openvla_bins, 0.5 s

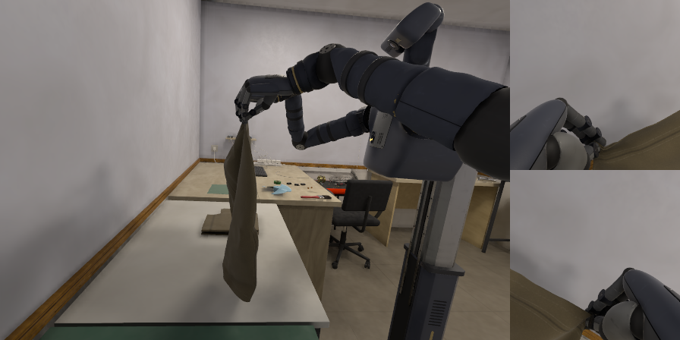R -36 -197 902, -47 88 5, -87 -45 -18, 0, tips 13 44 124, 21 53 126, 3 50 125, -12 47 122, -27 49 110. L -16 -133 591, -42 70 58, 88 48 7, 0, tips 11 -51 120, 21 -55 126, 4 -57 127, -13 -47 122, -28 -49 109. Base. Camera 532, 6 -98 -20

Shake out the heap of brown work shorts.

97 127 124 127 122 141 0 128 128 128 128 128 128 128 128 128 128 128 128 128 128 128 98 126 123 127 128 143 0 128 128 128 128 128 128 128 128 128 128 128 128 128 128 128 128 128 128
